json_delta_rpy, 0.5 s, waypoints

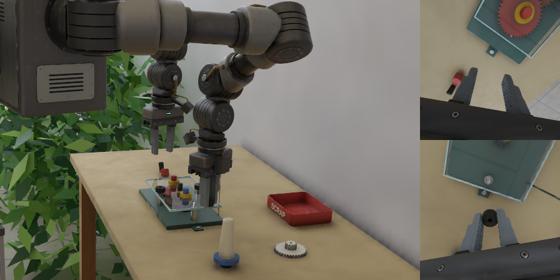R 412 -151 81, 0 0 -100, 95 31 0, 22. L 469 167 117, 0 0 -100, -99 -11 0, 40. Base. Camera -437 -1348 627, 56 79 -26, 82 -56 5

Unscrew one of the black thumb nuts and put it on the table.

{"right": {"position": {"x": 4.7, "y": -49.4, "z": -25.4}, "rotation": {"roll": 0.1, "pitch": -0.1, "yaw": -63.0}, "grip": 0.00}, "left": {"position": {"x": -55.8, "y": -91.8, "z": 15.4}, "rotation": {"roll": 0.2, "pitch": -0.1, "yaw": -62.8}}, "base": {"forward": -0.1, "left": 0.0, "turn_left": 0.0}}
